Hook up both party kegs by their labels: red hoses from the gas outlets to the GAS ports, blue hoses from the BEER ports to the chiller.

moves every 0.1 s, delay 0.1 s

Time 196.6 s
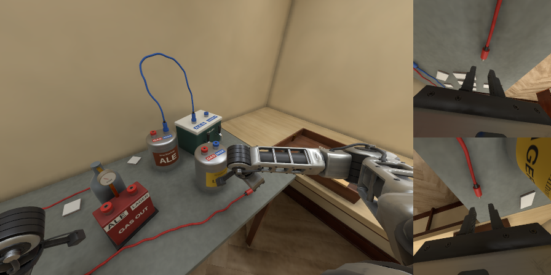C534 R543612339540586531448493585028e592560308 L396613265455587478545500411028e376530232

L500500500
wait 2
R500511500 L500510500
R500522500500501500500 L500522500
R500529499e498506499 L500529500e502521506
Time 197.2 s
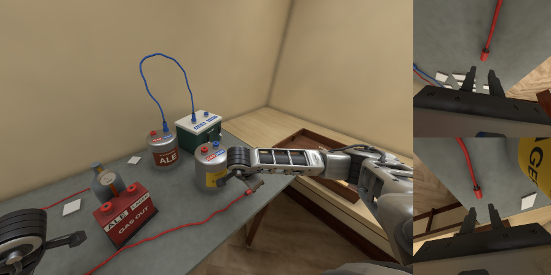C534 R543616339540587531448493585028e591560308 L395616265455587478545500411028e376531233

R499529499500501500500e495511497 L500530500500499500500e501523505
R499524500 L500525500e503518505
R500518500 L500517501
R500509500 L500509500
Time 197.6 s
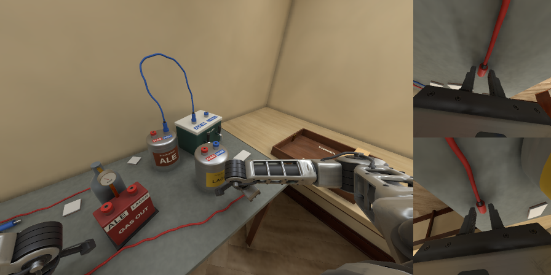C534 R543627339540586530449493586028e590565307 L395628265455586477546500411028e377540235

hold
hold
R500500500500500500472 L500501500500500500472
hold
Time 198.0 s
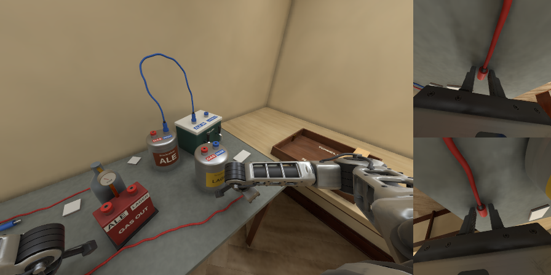C534 R542628338540586530449493586028e589566307 L395629265455587477546500411028e377541236

hold
hold
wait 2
R503490495501503504500 L503490499503499497500
R506478489501506509500 L507478497506498493500
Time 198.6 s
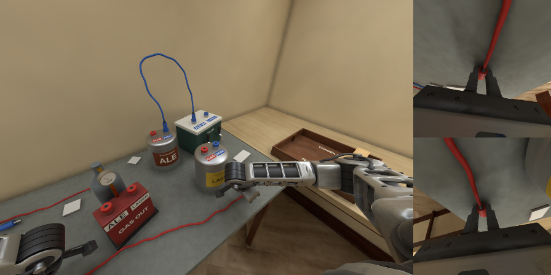C534 R542628338540586530449493586017e589566307 L396629265455586477546500411017e377541236

R509465483501508514500 L511465494509497489500
R508457482502510517500 L514456495511497487500
R498453488502512520500 L515450500513496485500
R485451498502513522500 L515449506514495483500
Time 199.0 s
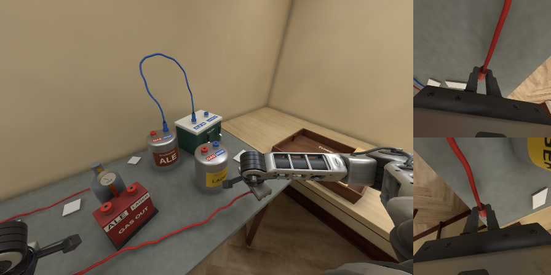C534 R545617333529591529459484590017e601556301 L399618263467593485549504413017e373534221

R472452509502514523500 L514452511514495482500
R463454516502514523500 L512457514513495483500
R458457521502513523500 L510460516513495484500
R456459524502513522500 L509460517513496485500
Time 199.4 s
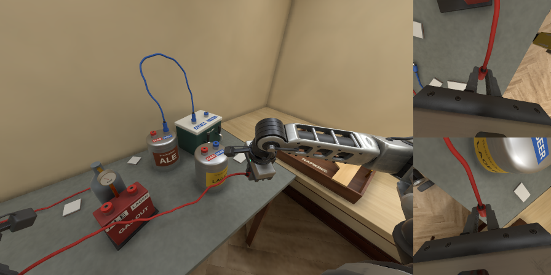C534 R535594335500596529489471595017e604549301 L406594267494600506558508419017e373531203

R455460525502513522500 L509461517513496485500
R455460525503513522500 L509463518513496485500
R454461525503512521500 L509465518512496486500
R452463526503512521500 L509468517512496486500
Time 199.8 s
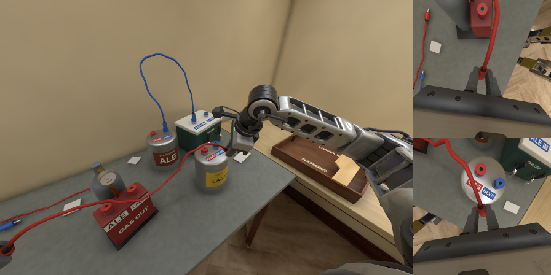C534 R516576345476591535518469593017e595551309 L410577275516595525565510424017e374530194

R449470527502512521500 L508472519512495485500
R447478528502512521500 L508477521513495485500
R445490528503511519500 L508491520511496488500
R443500526503511518500 L507504518509497490500
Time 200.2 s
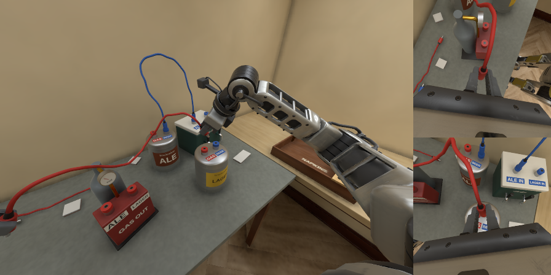C534 R494563357456579544544476587017e579555318 L414565283533584543572508431017e374531191

R442506526503510517500 L506510517508498491500
R443507526502509516500 L506512517507498492500
R444507527502509515500 L510513519508498491500
R446507528503509515500 L515515522509497490500
